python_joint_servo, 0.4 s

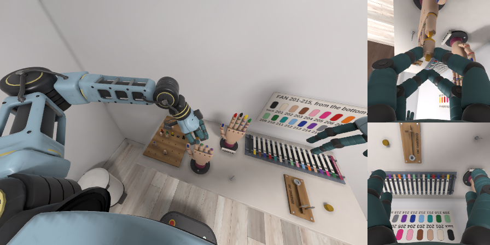R joints 113 72 -93 109 103 -106 -51, 419 -329 316, 0 0 -100, 0 100 0, 112, tips 19 -66 131, 19 66 131, -19 66 131, -19 -66 131. L joints 102 54 -100 126 -81 55 89, 402 50 231, 11 -50 -86, 95 30 -5, 9, tips 18 12 129, 19 -13 131, -19 -5 130, -19 3 130. Torso joints 718. Base. Camera 128 25 616, 63 22 -75, 33 -94 0
right.servo_j([1.973, 1.260, -1.617, 1.906, 1.802, -1.847, -0.896])
right.gripper.move(0.112)
right.move_thumb(0.019, -0.066, 0.131)
right.move_index(0.019, 0.066, 0.131)
right.move_middle(-0.019, 0.066, 0.131)
right.move_ring(-0.019, -0.066, 0.131)
left.servo_j([1.779, 0.936, -1.740, 2.198, -1.408, 0.961, 1.549])
left.gripper.move(0.009)
left.move_thumb(0.018, 0.012, 0.129)
left.move_index(0.019, -0.013, 0.131)
left.move_middle(-0.019, -0.005, 0.130)
left.move_ring(-0.019, 0.003, 0.130)
torso.move(0.718)
base.move(0.000, 0.000, 0.000)

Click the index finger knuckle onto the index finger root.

right.servo_j([1.973, 1.260, -1.617, 1.907, 1.802, -1.848, -0.895])
left.servo_j([1.768, 0.892, -1.752, 2.161, -1.407, 0.982, 1.546])
left.gripper.move(0.000)
left.move_thumb(0.018, -0.022, 0.106)
left.move_index(0.019, 0.036, 0.084)
left.move_middle(-0.019, 0.039, 0.083)
left.move_ring(-0.019, -0.040, 0.082)
